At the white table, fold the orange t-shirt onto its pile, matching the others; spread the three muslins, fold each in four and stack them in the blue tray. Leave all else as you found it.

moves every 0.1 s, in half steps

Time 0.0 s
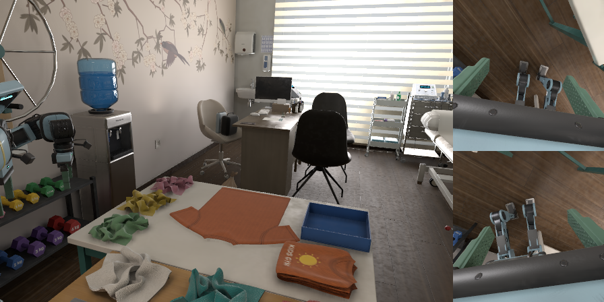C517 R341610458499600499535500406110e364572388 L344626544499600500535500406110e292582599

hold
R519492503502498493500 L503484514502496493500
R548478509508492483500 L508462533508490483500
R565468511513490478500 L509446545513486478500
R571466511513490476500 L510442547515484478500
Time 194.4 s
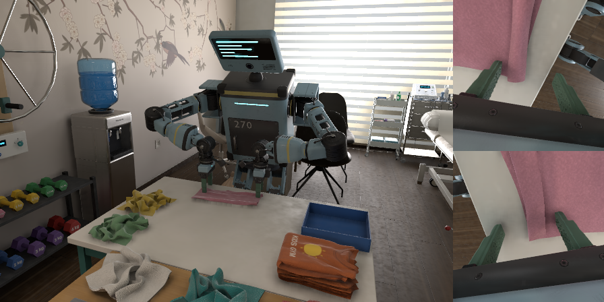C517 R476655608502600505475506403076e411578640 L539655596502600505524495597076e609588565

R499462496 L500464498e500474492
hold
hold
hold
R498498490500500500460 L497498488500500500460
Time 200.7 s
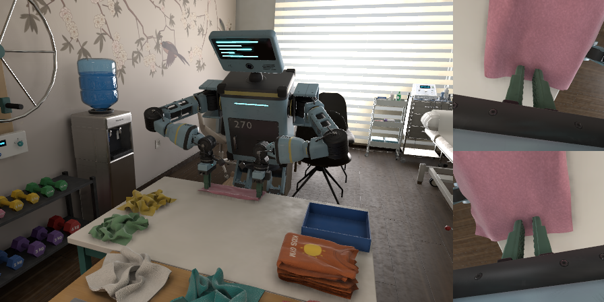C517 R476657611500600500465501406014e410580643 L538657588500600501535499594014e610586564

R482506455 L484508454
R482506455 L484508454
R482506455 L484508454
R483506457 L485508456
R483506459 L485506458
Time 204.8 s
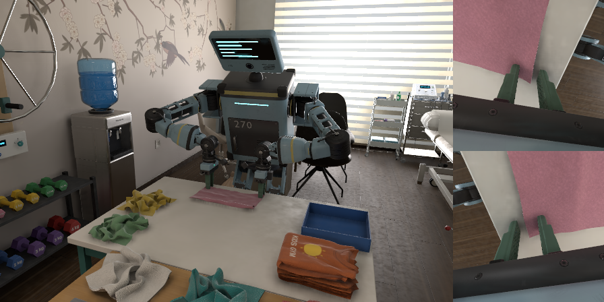C517 R479657613500600499465499406027e411581641 L541657590500600499534501594028e612587565

Le498498499
hold
hold
hold
hold
R499506502502500500492 L502510501503500497492
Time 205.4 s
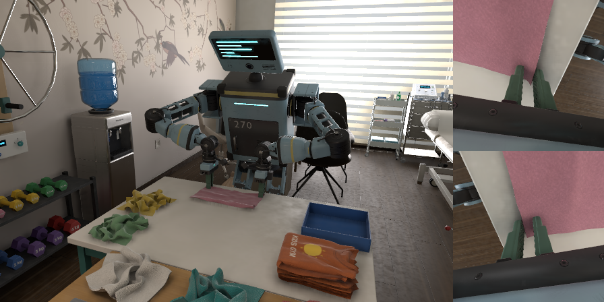C517 R478657613500600499465499406015e411581641 L541657590500600499534501594016e612586564

R499506502502500500492 L503510503503500497492
R500506502502500500495 L503510503502500500492
hold
hold
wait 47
R497488497498500500500 L500492498500500500500
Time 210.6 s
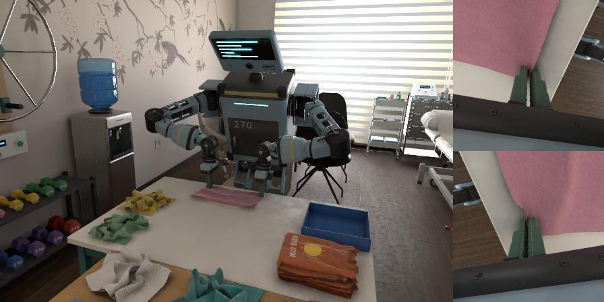C517 R478657613500600500465499406003e411581641 L541657590499600499535501594006e612586564

R496470491494500501500e494478500 L498472492496500501500
R494454483490500502500e493468498 L493454481492500502495
R491448480491500504500e494466500 L492446477490500502500
R489444472493500504500e494466500 L489444472491500504500
R485442465494500501500e496466499 L485442467
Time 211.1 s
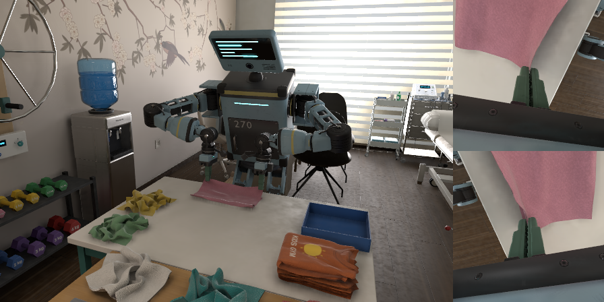C517 R476645608497600492465491407002e410573641 L539645585497600492534509594002e612579563

R481444457e495464497 L483444457498500500500
R479442450 L479442448
R477446442 L475448442
R474456438 L474456438
R474470438 L474468438
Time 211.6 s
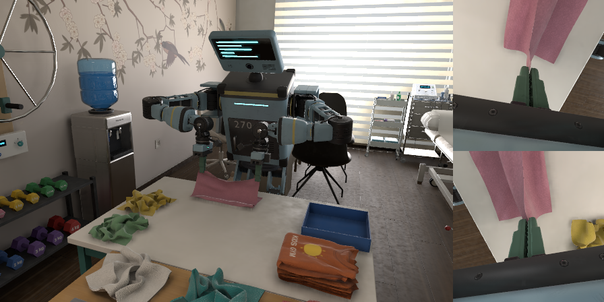C517 R471630593497600491465491407002e409564640 L533630570497600491534509593002e611570560

R475478440 L475478440498500500500
R477484442 L475486442
R478488446e512488483 L478488446
R480494452 L481494451
R483498459 L483496459e483490498
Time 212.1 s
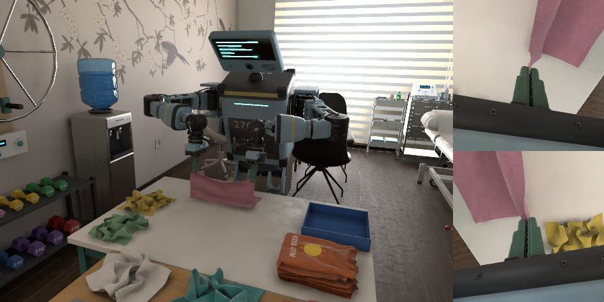C517 R464626578497600491465491407002e412562636 L527626555497600491534510593002e606568559

R492500477 L490500476
L496500493
hold
R500500500
hold
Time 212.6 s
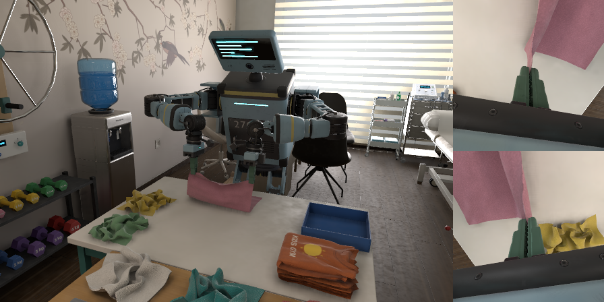C517 R463626575497600491465490407002e413562635 L526626552497599490534510593002e605567559

hold
hold
hold
hold
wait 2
R502506510498500500500 L504508509
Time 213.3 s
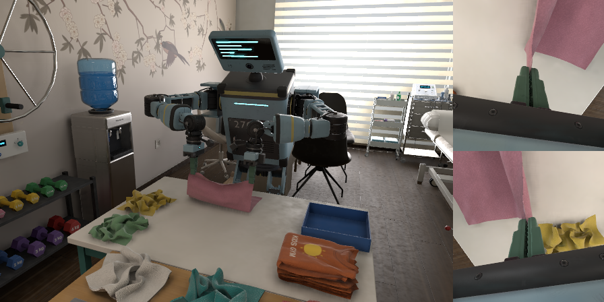C517 R463626575497600491465490407002e413562635 L526626552497599490534510593002e605567559

R503514522497500503500 L509514518498500500500
R505520530495500503500 L511518526494500501500
R508520533494500501500 L513520528494500501500
R509524537494500501500 L514526532495500503500
R508528539494502501500 L515528533495500503500
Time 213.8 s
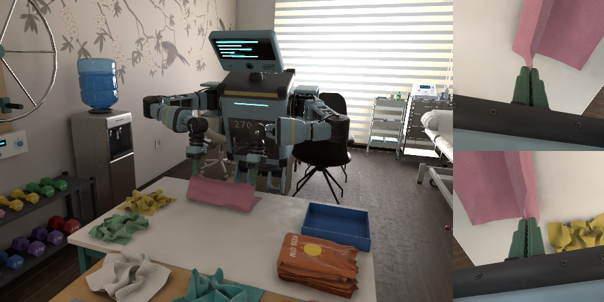C517 R465631583495599486466485407002e410564639 L529631559495599486534514593002e608570560

R510532541494500501500 L516530537492500502500
R513534542495500503500 L514534540492500502500
R515534544493500504500 L514536540492500502500
R515536544491500504500 L516536537492500502500
R515536542492500502500 L516538537493500504500
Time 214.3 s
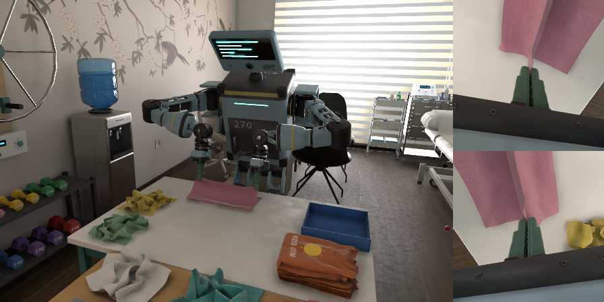C517 R469640595492597479466478409002e408570642 L533640569493598479534522592002e611576561

R514536540492500502500e500522506 L515536535491500504500e503522505
R514536538493500504500e503522503 L514536532490500502500e499520504
R513536534493500504500e505526503 L512536530492500502500
R511536528 L510536524
R508534523498500500500 L507534521
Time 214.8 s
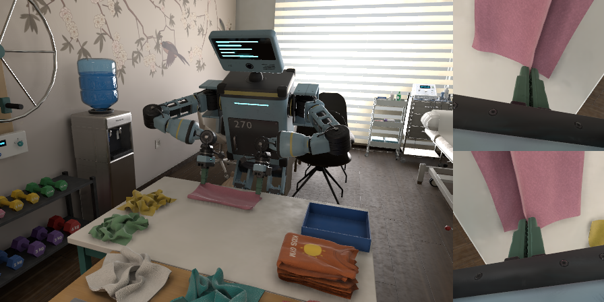C517 R472650604490596473467471410002e408577644 L536650578490596473533529590002e611582563

R507530519 L506530517
R506526515 L505524513
R502516508 L504514507
R500506502
hold
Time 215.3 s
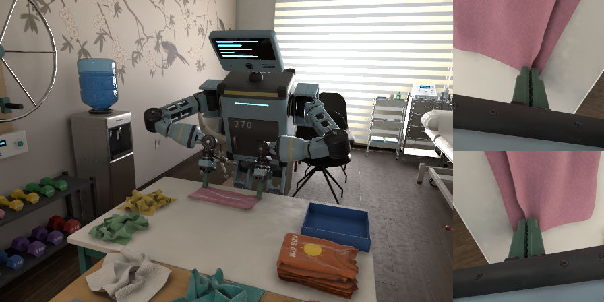C517 R473655607490596473467471410002e409581645 L537655581490596473533529590002e611586564

hold
R501498506500502500518 L501500506500500500518
R502496510 L504498509
R502498508 L504498507
hold
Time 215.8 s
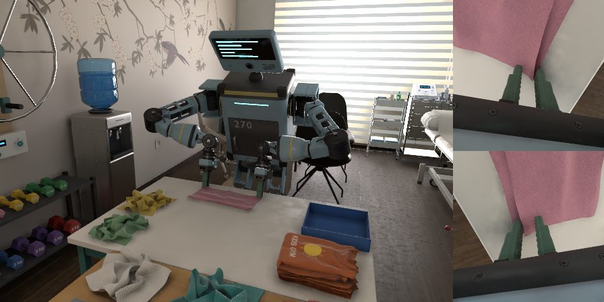C517 R474655609490596473466471411020e409581645 L538655582490596473533529590020e611586564

R500500500
hold
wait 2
R503500505502498500500 L501500506502500500500
R505500511506498499500 L503500514504500499500
R505500513507500496500 L506500515506500499500
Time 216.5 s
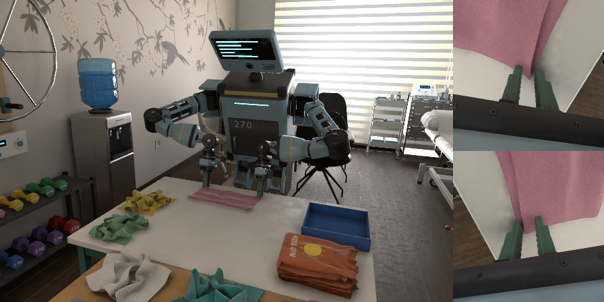C517 R474655610491596475467474410020e409581645 L538655584491596475533527590020e611587565

R505498513507500496500 L505498513507500496500
R505498513508500498500 L503498512507500496500
R503498512508500498500 L503498512508500498500
R502496510507500496500 L504496509510500498500
R504490507507500496500 L503490505509500496500
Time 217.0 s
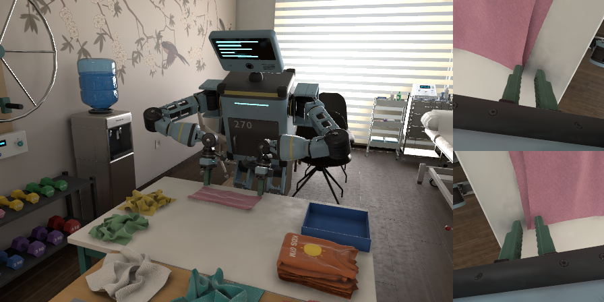C517 R475654614494598482466481408020e408581645 L540654587493598482534519592020e612586564

R505480505510500498500 L501478504509500496500
R505470505512500497500 L501470506511500495500
R505468503511504495500 L503470503511502495500
R506470500509508496500e499478490 L502470501509508496500
R510474498505518497500 L499474496506518499500e502472493
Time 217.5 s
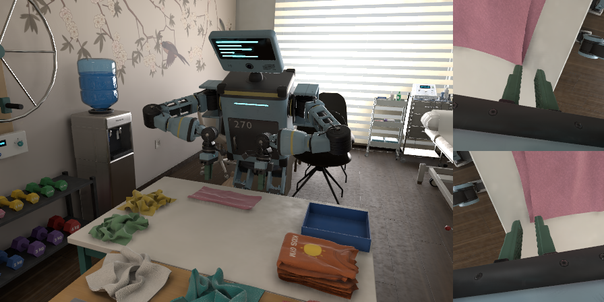C517 R477646614496600491461490409020e408576644 L540646588497600491539509592020e612582563

R515476494503530497500 L497476488504528499500
R520478491503534495500 L497478480503534497500
R524480490503536495500 L497478472505534497500
R530480486501536498500 L495478464506534499500
R535480483501536498500 L494480460504534499500
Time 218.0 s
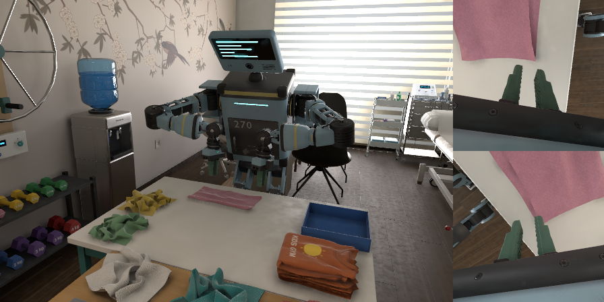C517 R484640611497600494433493426020e412576638 L539640581496600497565505575020e614574562

R538480480503536495500 L493480456504534499500
R538482480503536495500 L493482456504536499500
R540486480501538496500 L493486456503536497500
R542488479501538498500 L492490459503536497500
R544492477503536497500e536502464 L491490463504536499500
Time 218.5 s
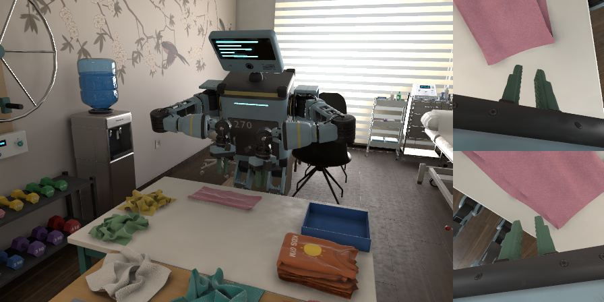C517 R495636605498600497411496454020e421578628 L537636569498600502587501549020e614570561

R542494477503534495500 L492494467504534499500
R542496477500534498500 L491498471502532500500
R540500480500532500500 L490500476500532500500
R542500479500530500500 L488500478500532502500
R542502477498530500500 L487502481500532502500
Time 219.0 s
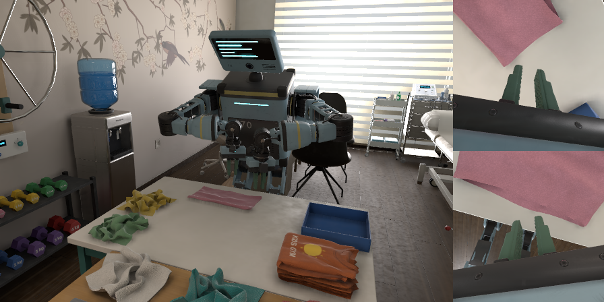C517 R506636599498600497401497484020e432580620 L534636562498600505598501520020e611569561

R543502475498528500500 L485502483499530502500e484494496
R543502475498528500500 L483502484499530502500
R544502477498528500500 L484502485500530502500
R546504476498526500500 L484504487500528502500
R546506476500526500500e547502480 L484506487500526502500
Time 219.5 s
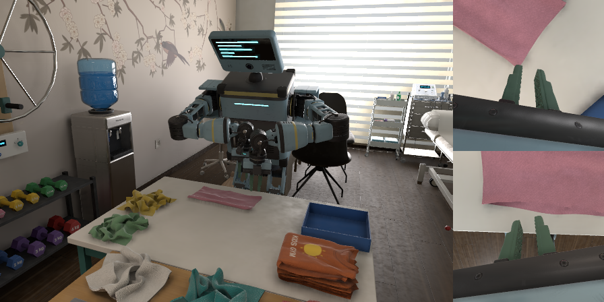C517 R518637592496600497401496510020e445583613 L530637558498600505600503492020e607568560

R543506475500526500500 L483506488499526502500
R543506475498524500500 L481508490499526502500
R542508477498522500500 L483510492500524502500
R542508477500522500500 L483508492500524502500
R542510477500522500500 L484510494500524500500
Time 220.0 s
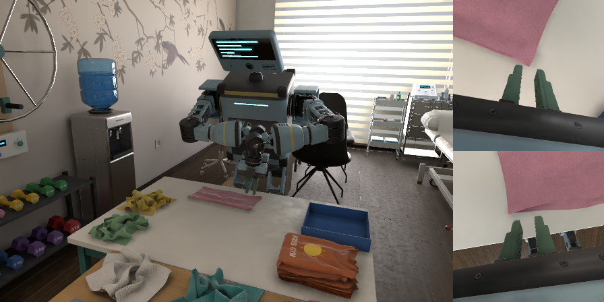C517 R530639585494600497405495532020e459584609 L525639555497600506595505469020e603570559

R540510478498520500500 L484510496498522500500
R534510481498518500500 L485510498499518502500
R522506488500512500500 L491506498500512502500
hold
R500500500
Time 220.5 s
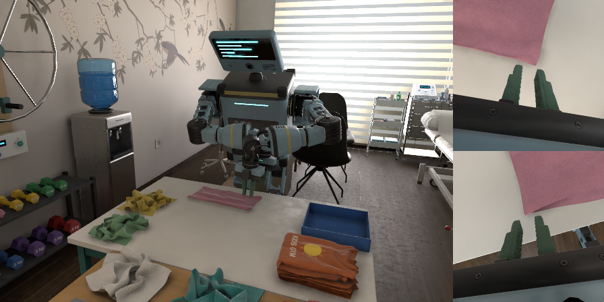C517 R536641582493600498410495543020e467586607 L523641554497600506591505458020e599571559

hold
hold
hold
R497510497500500498513 L502510501500500500513
R495520495 L503520503
R494528493500502500500 L505530505
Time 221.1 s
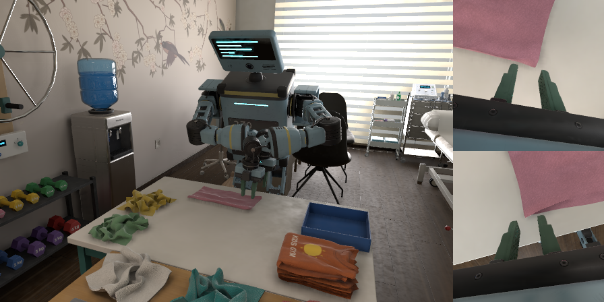C517 R535643582494600497410496543033e467587608 L523643555497600506591505458033e600572560

R496532493 L505534503e500510502
R497538495 L505538503
R495538495498502500500 L503536503
R497538497 L503538503
R500534500e503510503 L500534502
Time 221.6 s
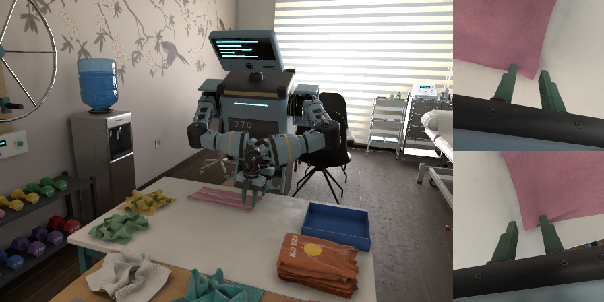C517 R534653580494600497410496544033e467592610 L524653556497600507591505458033e599577560

R500528500 L500530500
R500524500 L500524500
R500514500 L500514500
hold
hold
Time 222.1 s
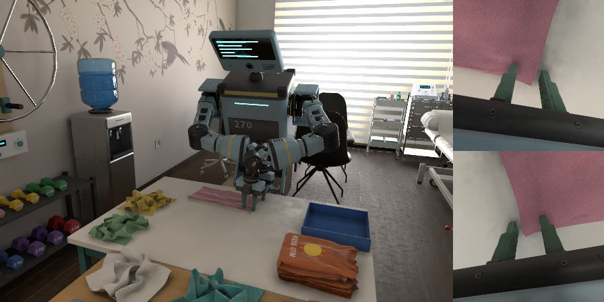C517 R534657580494600497410496544033e468593610 L524657556497600506591505458033e599579561

hold
R500502500
hold
R500506500
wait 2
R500506498503500503487 L500508500501500504487
R500506500503500505500 L500508498504500507500
R500506500 L496506501504500507500
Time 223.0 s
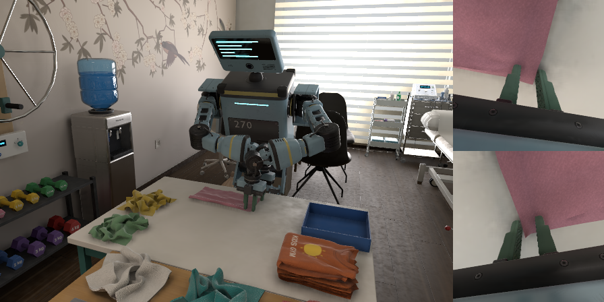C517 R534658580491600498410493544021e469593610 L525657555496600506591506459022e600579561

hold
hold
L491508504501502504497
hold
hold
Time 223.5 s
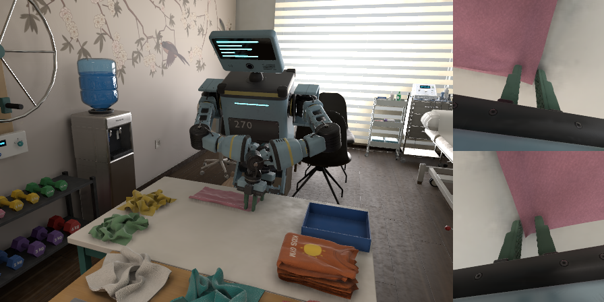C517 R534658580491600498410493544020e469593610 L525657555496600506591506459022e600579561

R498506500500500502490 L491508504503500505490
R498506500501500504490 L491508504504500507490
R498506500503502503492 L495508503503502505493
R498508500502502501493 L495508503503502503493
R496508501500500500494 L493508504503500503493
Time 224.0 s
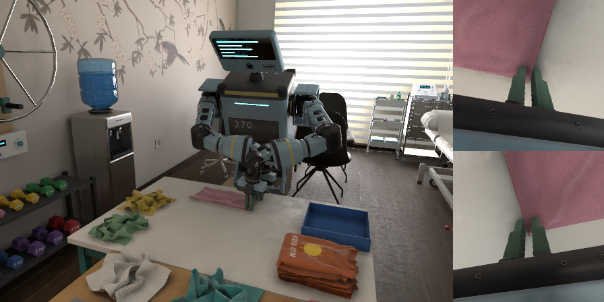C517 R535657580489599499411491545011e471593610 L525657555494600507591509458011e601579561

R496508501500500500494 L496508501502500501495
R498508500500500502494 L500508500500500502495
hold
hold
hold
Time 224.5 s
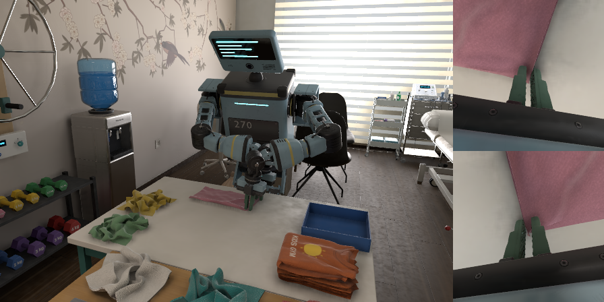C517 R534657580488599499411490544011e471592610 L524657556492599507590510459009e601580561

R497496503 L500498500
R497482503 L498484500
R497470503500500498495 L496472501
R495464503 L497464503
R494458501 L496458501
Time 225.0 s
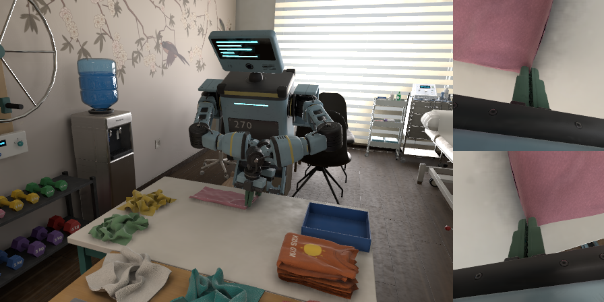C517 R533652581489599498411491545002e468590609 L523651556492599508590510459002e602577561

R496458501e494474491 L496460501e497474495
R497466503502500501500 L497466503
R497472503 L497472503
R498484500 L498486500
hold
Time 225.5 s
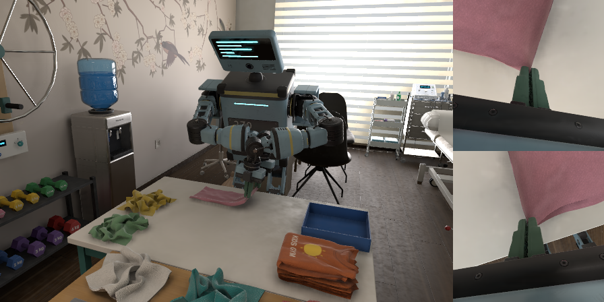C517 R533643581489599499411490544002e467586607 L522643556492599507590510459002e602572560

R500502500
L500500500
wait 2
R500498500 L500500500
R494486501500500498500 L492488502
R489472505 L485474506500500498500
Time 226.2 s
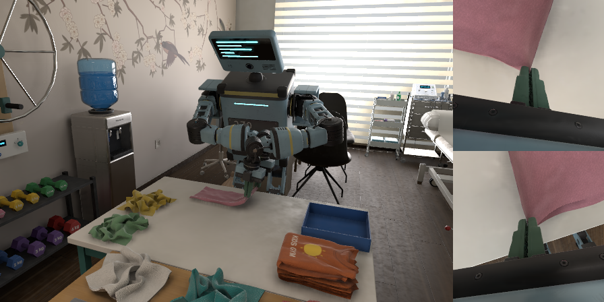C517 R532642581489599499411491544002e466585607 L522642556492599508590510459002e601572560

R483464506 L482466509
R481462507500498498500 L480462509500502498500
R483458506 L479458507499502496500
R481456507500500498500 L477458508
R479452507500500498500e473464499 L475454508500500498500
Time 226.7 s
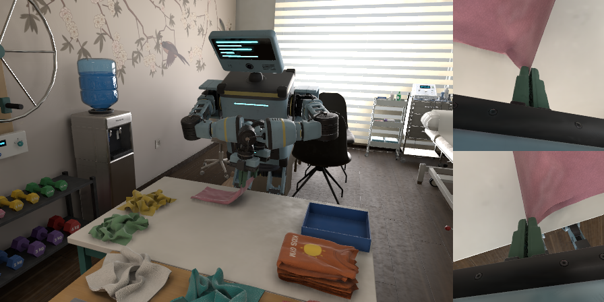C517 R528631583491600498410493544002e460581607 L516631558495600507590508458002e596567559

R475448508e468444496 L476450510500500498500
R475446508500498498500e469448500 L476446510499500496500
R474446511e468460504 L476444510
R471440509498496499500e466444504 L473436509498498499500
R470438512496492499500e463440507 L474436511495494497500e470458503
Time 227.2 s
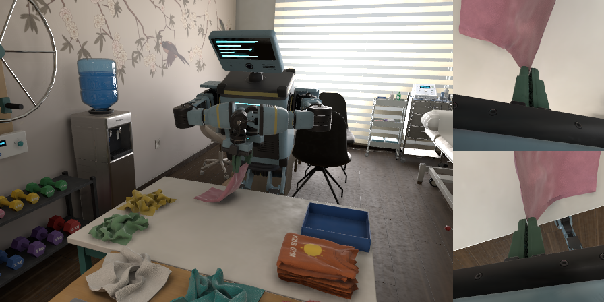C517 R520615585493600496410495542002e451567608 L509616561497600506591505458002e588559559

R466430513494490500500e462448512 L471430509496490499500e469452508
R462426512494488500500e461440518 L469424508494488500500
R462428512494486501500e460428522 L469420508494486500500
R464430511494486501500e463440524 L473422507492486500500
R465432509494486500500 L479430505492486500500
